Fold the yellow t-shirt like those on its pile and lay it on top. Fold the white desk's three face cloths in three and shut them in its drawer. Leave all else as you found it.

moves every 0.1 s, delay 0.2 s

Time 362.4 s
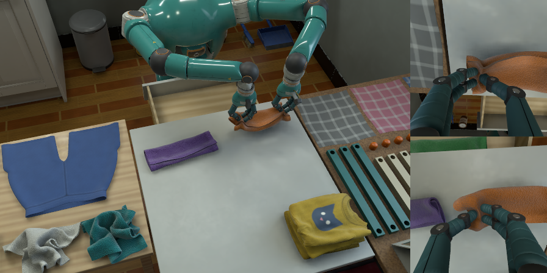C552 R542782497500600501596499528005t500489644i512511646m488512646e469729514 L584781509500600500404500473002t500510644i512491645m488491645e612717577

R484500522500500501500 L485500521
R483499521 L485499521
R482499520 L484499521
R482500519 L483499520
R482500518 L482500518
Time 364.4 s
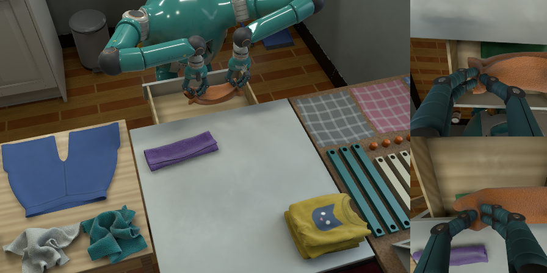C552 R497784532500600500596500528005t500489644i512511646m488512646e426725508 L540783544500600500404500473002t500510644i512491645m488491645e605707575

R483514512 L483515513
R484518512 L485519513e486500486
R487522511 L488522511
R490524509 L490523509
R494525505 L494524506
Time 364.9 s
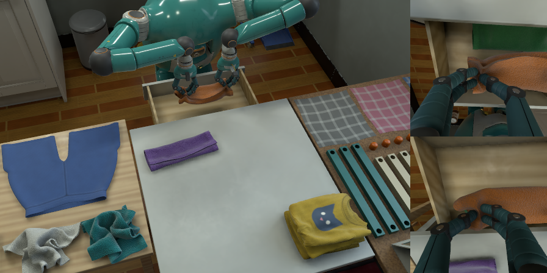C552 R487792539500600500596500528005t500489644i512511646m488512646e418728509 L530791551500600499404500473002t500510644i512491645m488491645e597707565

R498524502 L498524503
R500522502 L500522502
R500520501 L500520501e496508492
R499516500 L500516500
R499511500 L500511500
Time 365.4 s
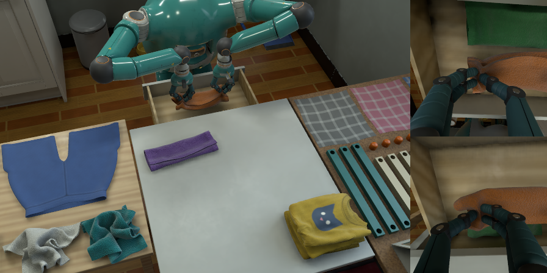C552 R485805541500600500596500528005t500489644i512511646m488512646e419736507 L527804553499600500404499473002t500510644i512491645m488491645e593713559

R500505500
hold
R500500500 L500500500
hold
hold
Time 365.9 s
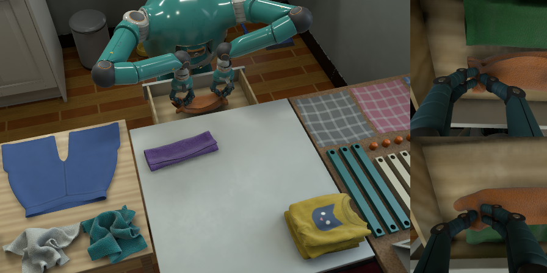C552 R485809541500600500596500528005t500489644i512511646m488512646e419738507 L527808553500600500404499473002t500510644i512491645m488491645e593715557

hold
R500502500 L500502500
R500504500 L501504500
R499507499 L501506499
R499509499 L501508499
R499511499 L502511500
R499512500 L502513500
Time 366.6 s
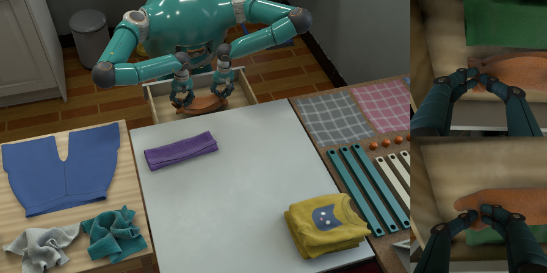C552 R484811541500600500596500528005t500489644i512511646m488512646e419740507 L527810553500600499404499473002t500510644i512491645m488491645e593716557

R499513500i500493497m500491497 L501513500
R500512499e504505500 L501512500
R500511499 L501511499
R500510499 L501510499
R500508499 L500508499
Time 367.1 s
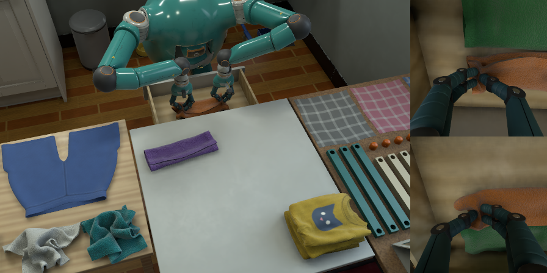C552 R484818541500600500596500528005t500490643i512511646m488513646e419744507 L528816553500600500404499473002t500510644i512491645m488491645e592721554

R500505499 L500505500
hold
hold
R499500500
hold
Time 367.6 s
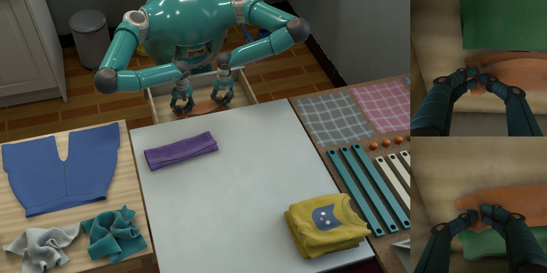C552 R485821541500600500596500528005t500490644i512511646m488513646e420746506 L528820553500600500404499473002t500510644i512491645m488491645e592723553

Rt500508497
R499500500t500502499i500499499m500497499 L501500500t500497498i500501499m500500499
R498500500t500490501i500509500m500508500 L502500500t500510501i500489501m500489501
R497499499t500482502i500516501m500515501 L503499500t500519501i500481501m500481501
R497499499t500481502i500516501m500515501 L503499501t500519501i500482501m500482501
R498499499t500488501 L502499501t500512501
R498499500t500495500i500505500m500504500 L502499500t500504500m500495500
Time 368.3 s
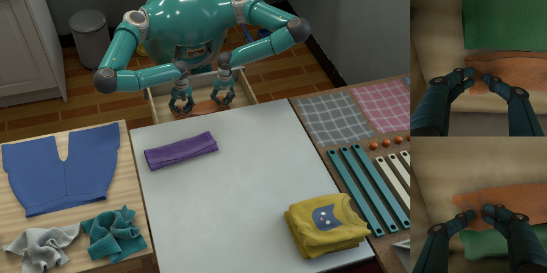C552 R483821540500600500596500528028t500477645i512522646m488522647e418745507 L529820553500600500404500473027t500523645i512478646m488478646e593723554

R498499500t500499500i500501500 L502499500m500499500
R498499499 L502500501
R498499499 L502500501
R498500499 L503499500
R498500500 L503499500
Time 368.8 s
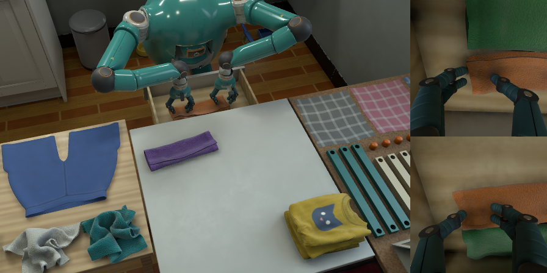C552 R482821540500600500596500528042t500469646i512529647m488529647e417745507 L530820553500600499404500473042t500530645i512471646m488471646e594723555

R498499500 L502499501
R498499499 L502499501
R498499499
R497500500 L502500500e499496501
R498500500 L503500501e500495502
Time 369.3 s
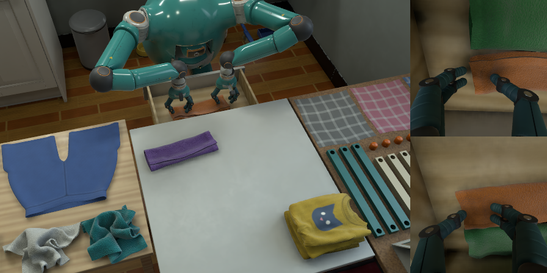C552 R481820540500600500596500528042t500470646i512529647m488529647e416745507 L531819553500600499404500473042t500530645i512471646m488471646e595723556

Le499498501
R500499499 L500499500
hold
hold
R499498500 L501498500
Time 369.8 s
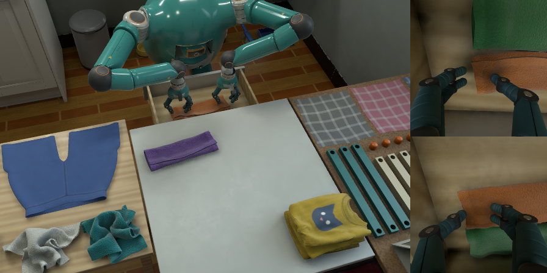C552 R480820539500600500596500528042t500470646i512529647m488529647e415744508 L532819554500600499404500473042t500530645i512471646m488471646e595721556

R499496500 L501496500
R499493500 L502493500501500500500
R498490500500501500500 L502491500
R498488500 L502489500
R499487499 L503487500500500499500
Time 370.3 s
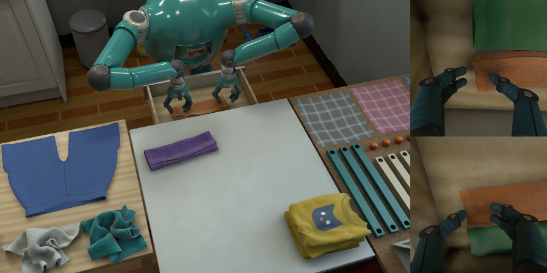C552 R480818539500600500596500528042t500470646i512529647m488529647e414743508 L533817554500600500404500473042t500530645i512471646m488471646e596720558

R500486498 L502486499
R500486498 L501487498
R500487498 L501487498
R501487498 L501487497
R501488498 L501488497
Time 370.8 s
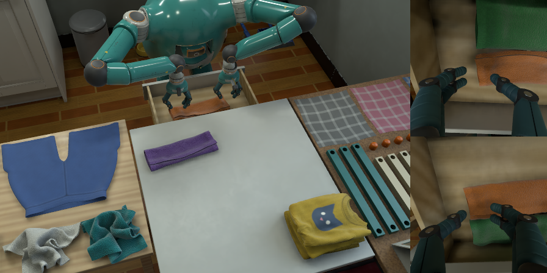C552 R479811539500600500596500527042t500470646i512529647m488529647e412738509 L534810553500600500404500473042t500530645i512471646m488471646e598716561

R501489497 L500489497
R501492498 L500492497
R501495499 L500495498
hold
R500499499
